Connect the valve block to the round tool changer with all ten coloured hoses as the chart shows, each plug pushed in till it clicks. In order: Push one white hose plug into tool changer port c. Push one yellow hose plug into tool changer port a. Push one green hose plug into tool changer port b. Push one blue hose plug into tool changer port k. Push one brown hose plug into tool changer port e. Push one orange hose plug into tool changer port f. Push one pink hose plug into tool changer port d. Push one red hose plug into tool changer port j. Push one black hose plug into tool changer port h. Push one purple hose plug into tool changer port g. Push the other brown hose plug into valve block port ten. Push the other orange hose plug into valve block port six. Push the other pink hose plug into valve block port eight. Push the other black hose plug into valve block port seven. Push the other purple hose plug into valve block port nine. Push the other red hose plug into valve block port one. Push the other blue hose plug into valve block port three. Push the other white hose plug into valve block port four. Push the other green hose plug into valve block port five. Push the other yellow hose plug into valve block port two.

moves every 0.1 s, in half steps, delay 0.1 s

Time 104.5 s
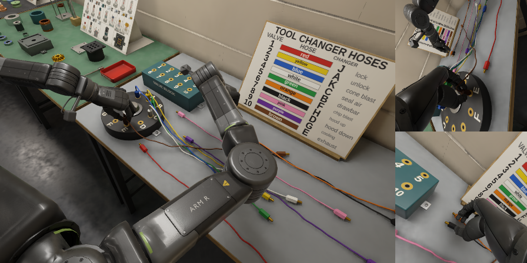C547 R522649414500600500566500575015t515532624i524561626m506562625r490540567l479539560e525605318 L440644399504596527400506493006t514465625i525443626m506445625r490457556l478458551e337597398

R502534499500494500500 L497518499
R502538499500494500500 L497520499
R503534501500496500500 L497522499
R503526501500498500500 L497520499
R500520500
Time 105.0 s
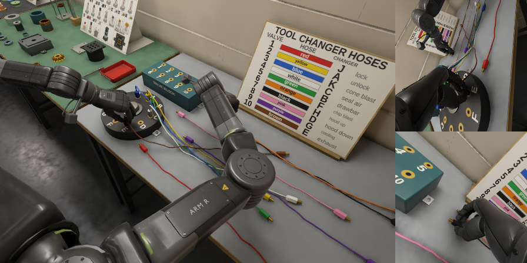C547 R522657414500600500563500578015t515532624i524561626m506562625r490540567l479539560e525609317 L440646399504596528400507493006t513465625i525443626m506445625r490457556l478458551e337597398

R499512498t500495500i500505500m500505500 L497512497
Rt500489500i500511500m500512500 L497508499
R499506498t500488500i500512500m500516501 L497504499
R500508500m501515501 L497502499
R499504498m500504500 L497500497
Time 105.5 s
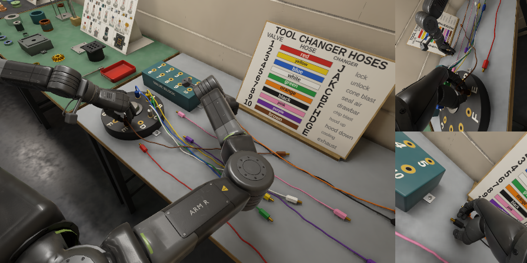C547 R522659414500600500563500578037t515522624i524572625m506576625r490540567l479539560e525610317 L440646399504596527400506493006t513465625i525443626m506445625r490457556l478458551e337597398

Rt500497500i500503500
Rt500497500i500503500m500498500
Rt500496500m500498500
R499504496m500498500
Ri500502500m500498500
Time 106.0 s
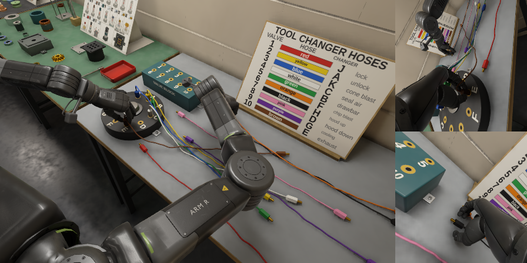C547 R522659414500600500563500578041t515519624i523574625m506576625r490540567l479539560e525610317 L440646399504596527400506493006t513465625i525443626m506444625r490457556l478458551e337597398

Rt501497501m500498500
Rm500498500
Rt501499500m500499500
Rt500505500i500497500m500498500r500500498l500500499
Rt500508499i500495500m500497499r500500497l501500497
hold
Rt501505500r500500497l501500497
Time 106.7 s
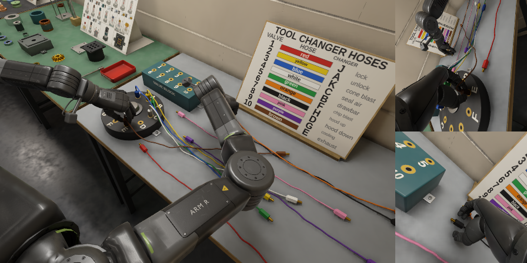C547 R522659414500600500563500578035t515523624i524573625m506572625r490540564l479539558e525610317 L440646399504596527400506493006t513465625i525443626m506444625r490457556l478458551e337597398

Rt500503499i500497499m500498500r500500497l500500497 L499500498
Rt501508498i500494499m500495499r500500497 L499496498
Rt501513497i499491499m500493499r500500497l500500498 L499492498
Rt501512497m500494499r500500497l501501498
Rt501509498i499493499m500495499l501501498
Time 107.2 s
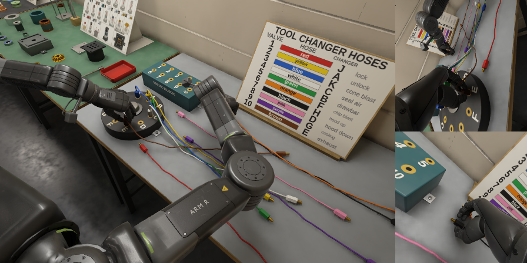C547 R522659414500600500563500578016t516535622i523567625m506566623r490540560l479539554e525610317 L440646399504596527400506493006t514465625i525443626m506444625r490457556l478458551e337597398

Rt500506499i500493499m500495499r500501498l500501498
Rt500506499
Rt500507498i499493498m500495499r500501498l500501499
Rt500508498i499493499m500494499l500501499
Rr499501499
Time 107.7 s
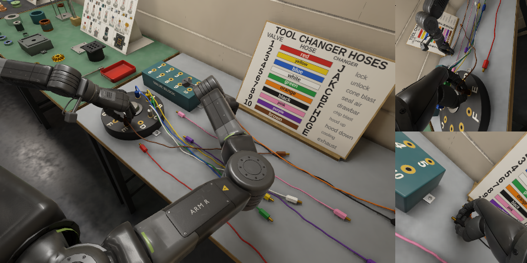C547 R522659414500600500563500578012t516537622i523564625m506563624r490541557l479541552e525610317 L440646399504596527400506493006t514465625i525443626m506444626r490457556l478458551e337597398

Rt501509497l500501499
Rt501510497i499492498m499494498r499502499
hold
hold
hold
hold
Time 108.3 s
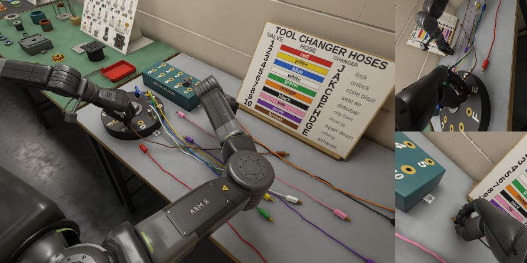C547 R522659414500600500563500578012t516537622i523564625m506563624r490543556l478542551e525610317 L440645399504596527400506493006t514465625i525443626m506444626r490457556l478458551e337597398

R499494496t501507497i499494498m500495498 L499496496t503483494i497510496m499508496r500500501
R499480496t500506498 L499500496t502493497i498502498m500500498r500501504l501502502
R499458496t500505499i500495499m500496499 Lt501505500i500492500m500491500r500502509l500501505
R499440496499498498500 Lt501509500i501490500m500489500r500501506l500502505
R492440497497494488500i500497499m500498500e499462507 Lt501510500i500491499m500489500
R485448495497488475500t501508498m500497500 Lt501506500i499496499m500495500r500500502l500500502
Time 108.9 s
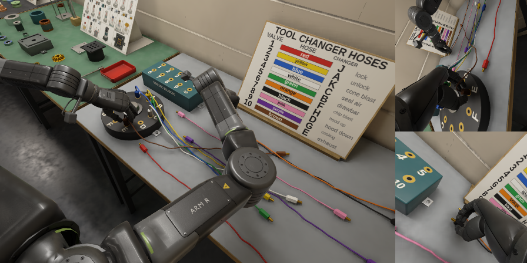C547 R522650414502600499562499579012t515535623i524563625m506562624r490543556l478542551e526605317 L440646399504596527400506493024t515472624i525433626m506434625r490459563l478461556e336597397

R477462496496484467500i500497499m500497499 Lt500502500m500499500l501500502
R476474494495482465500t501507498 L499498498
R476480494494482464500i500496500m500496499 L499488498t500499500r500501501l501500502
R478480494494482464500 L499476498i500501500r500501501
R476482494494482464500 L501454497
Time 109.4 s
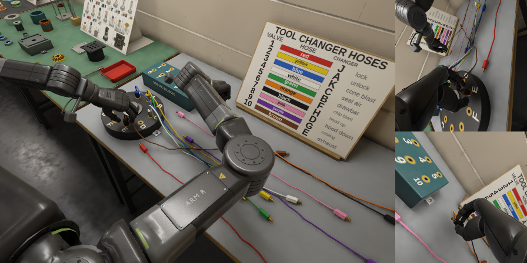C547 R517642413534594497545486588004t516541622i524560625m506559624r490543556l478542551e524600320 L440643399504596527400506493026t515474624i524432625m506433625r490460566l479461559e337596397

R475482493494480464500t500503499i499495499m500497499 L502440499500498500500
R475482493494480464500 L514430507497494499500e514466503
R479484491494482464500t499493503i500500501m500500501r501497510l501497509 L527432519494488500500e531460507
R478484494494482464500t499496503i501498501m500498502 L553438535491478499500
R480484493494482464500i501497500 L570446552488470498500
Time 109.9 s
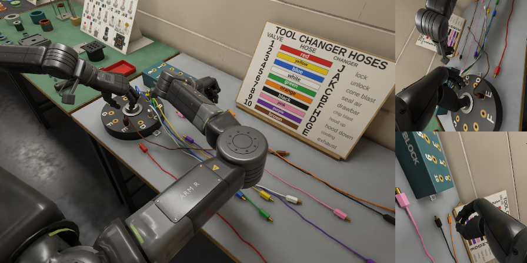C547 R512638412562579501525479595005t515537624i524557626m506557625r490540565l479539559e521596323 L447628404501597523402506482026t515474624i524433625m506433625r490460566l479461559e342588399

R480486493495484465500t499503501i500495500m500496501e487480512 L575454554486468497500
R489490494498490479500t500505500i500495500m500494500 L548470535
R494494496499496492500t500505500i500496500 L517488510497492499500
R499496496t500505498i499497499m500496498l500500499
Rt501509497i499496498m500495497r500500498l500500497
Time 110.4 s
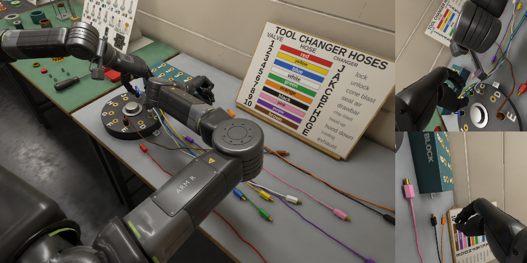C547 R511636411571570504516479596000t515542624i524552625m506551625r491540566l479539559e520593324 L455623410500598518405505470026t515474624i524433625m506433625r490460566l479461559e353585400

Rt500508498i499497499m500496498r500500497l501500497
Rt500504499i500498499m500498499
R499498496t500502499i499499500m499499500 L503494501
R490498491501502504500t500496500i500505501m500505500r500500501l500500501 L506488504501496502500
R479498485504506509500t500488500i500509500m500512500r500500502l500500502 L515476511503492501500
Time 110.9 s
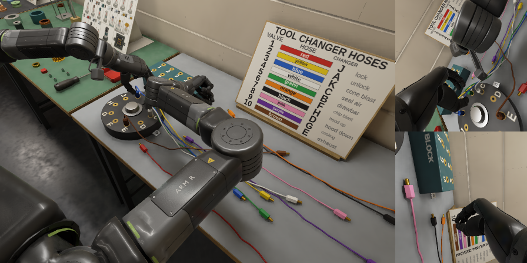C547 R510636411571570503517478596000t515542624i524553626m506552625r491540563l479539557e520593324 L455622410500598518405505469026t515474624i524433625m506433625r490460566l479461559e354585400

R467500477504512516500t500485500i500509499m500514500 L526464522503488503500
R451502468506516521500i500511500r499500502l500500502 L537450535504484505500
R439502462506520526500t500494500m500505500 L546438544505480507500
R433502456507524529500e484510515 L549432543507474508500
R430502455508524531500 L548434533509470507500
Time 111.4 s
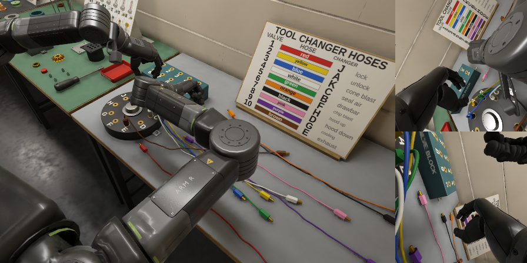C547 R496637402555584498537478590024t515527624i524566626m506566625r490540566l479539560e518596326 L465609420491597521412502453026t515474624i524433625m506433625r490460566l479461559e368577399

R428502454508524531500 L538452509510468509500
R429504453508524531500e483518516 L523476478510466509500
R430502455507524529500e483500516 L509496458510468509500
R428502455506524530500e483484516 L500506451507472508500e534472482
R428502455506524532500e484474513 L496510457507478506500
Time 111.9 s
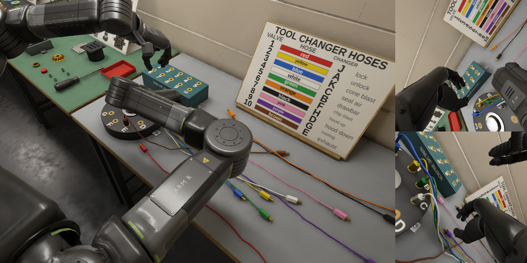C547 R477639392530595496559485580025t515527624i524566626m506566625r490540566l479539560e514597329 L469606414479595524426500432026t515474624i524433625m506433625r490460566l479461559e382569395

R428502454508524531500e485468510 L496508467504484505500
R429504453508524531500e483472511 L498504479503492503500
R430504455508524531500e484468509 L498500490501496502500
R436512459505522528500e486472508
R448522467505518524500e486480508
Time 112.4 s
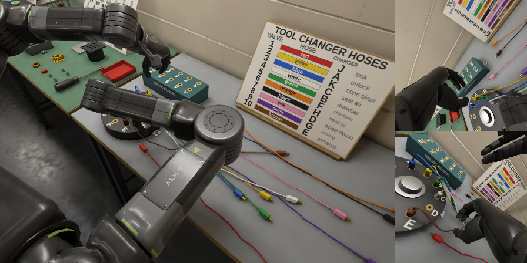C547 R461641382507600499574496567025t515527624i524566626m506566625r490540566l479539560e510590332 L468606411475594524431500428026t515474624i524433625m506433625r490460566l479461559e384566393

R464534475504512516500e490492506
R484532487e495498504
R496520495e496496501
R499512498
hold
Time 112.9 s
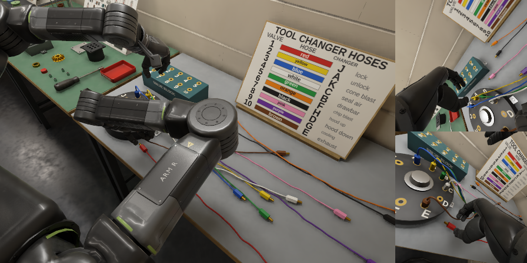C547 R457648379500600501578500563025t515527624i524566626m506566625r490540566l479539560e509588333 L468606411475594524430500428026t515474624i524433625m506433625r490460566l479461559e384566393

hold
hold
R499506498
R499518498
R499532496498500501500
R497540497
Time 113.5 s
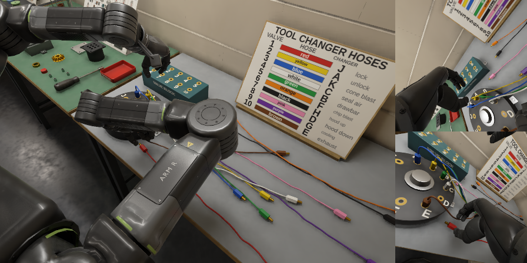C547 R456650379500600500578500563025t515527624i524566626m506566625r490540566l479539560e508591333 L468607411475594524430500428026t515474624i524433625m506433625r490460566l479461559e384566393

R497538499
R499532498
R501524497
R499518496
R499510498
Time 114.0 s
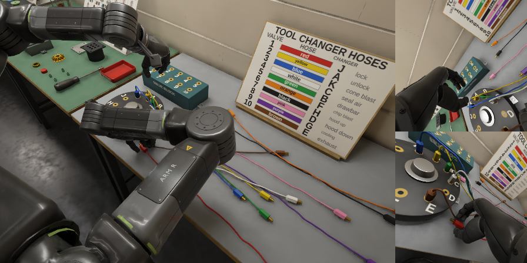C547 R456658379500600500578500563024t515527624i524566625m506566625r490540566l479539560e508595334 L468607411475594524430500428026t515474624i524433625m506433625r490460566l479461559e384566393

hold
hold
Ri500501500
hold
Rt500506500i500496500m500495500
Rt500505500i500497501
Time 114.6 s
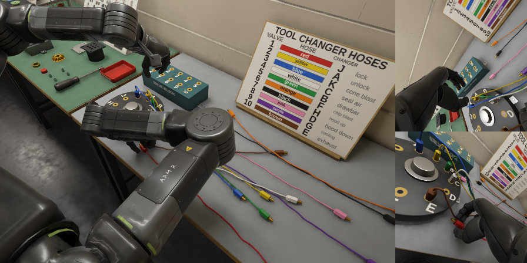C547 R456659380500600500578500563022t515528624i523565625m506565625r490540566l479539560e508596334 L468607411475594524430500428026t515474624i524433625m506433625r490460566l479461559e384566393

Rt500505500m500495500
R498506494498500501500t500504500i500502500m500495500
Rt500504500m500495500
Rt500504499i500496499m500498499
Rt500510497i499492499m499495497r500501498l500500498
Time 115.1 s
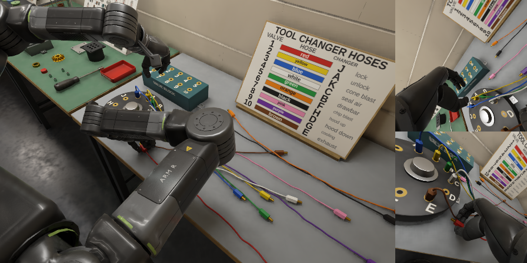C547 R456658379500600501578499563015t516533625i524565625m507561626r490540566l479539560e508595334 L468607411475594524430500428026t515474624i524433625m506433625r490460566l479461559e384566393

Rt501516494i499489498m499492496r500500497
Rt501517494m499491496l501500497
Rt501513496i499492498m500493497r500500497
Rt500506498i499495499m500495498r500500497l501501498
Rt500505499m500496499l500500498
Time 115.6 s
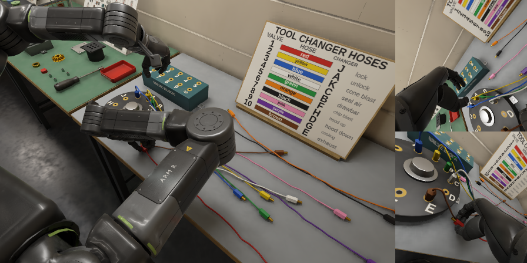C547 R457658380500600501578499562012t516535624i524563625m506561625r490540562l479539556e508595334 L468607411475594524430500428026t515474624i524433625m506433625r490460566l479461559e384566393

Rr500501498l500501498
R498504494 L501498497
R498496494t500506498l500501500e498492501 L507496495
R498484494m500495498r500501500e500484500 L518494491
R499462496 L535488484
R503444497499498498500 L551484476
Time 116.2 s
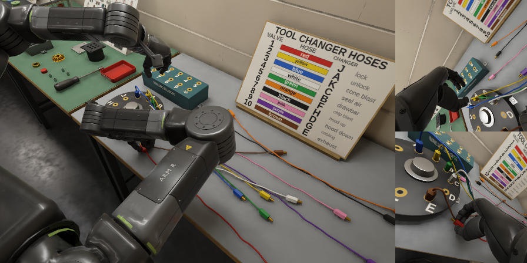C547 R456656379500600500578500563013t516533624i523561625m506560626r490541560l478541555e508593334 L471606410475594524431500428026t515474624i524433625m506433625r490460566l479461559e388566392

R513436495498494490500 L571478467
R528440489496486480500r500500499l500500499e503436486 L581478459
R537450485496482474500e501424482 L581486448
R543458485496478469500e503430480 L572498437
R545468482494478468500e505450481 L551510434e556500463
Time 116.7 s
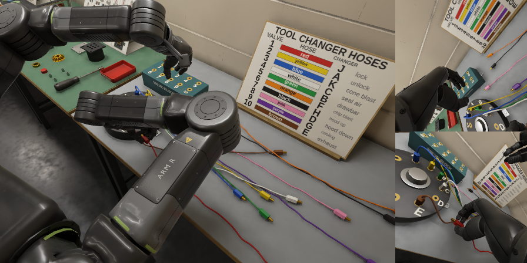C547 R462643377514599498571491570013t516533624i523561625m506560625r490541560l478541554e509579330 L488603401475594524431500428026t515474624i524433625m506433625r490460566l479461559e406565382

R545466484495478465500 L532514440
R545466484495478465500r500501499 L516510455
R543470483495478465500e503450475 L507512469
R545468484495478465500e496434469
R543466483495476465500e498440468
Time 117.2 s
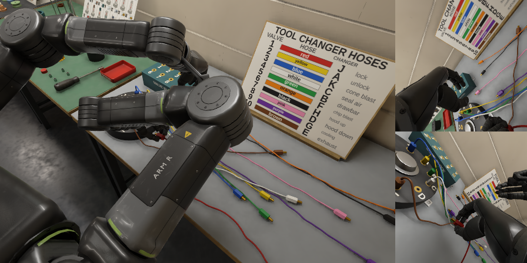C547 R476635373544590500549476584013t516533624i523561625m506560625r490542559l478541554e510566324 L495606389475594524430500428026t515474624i524433625m506433625r490460566l479461559e412565378

R542470481494478468500e506456467 L497498499
R543470483496478467500e511466468 L497498499
R542472486496478467500
R537474490495478465500
R529478497495478465500
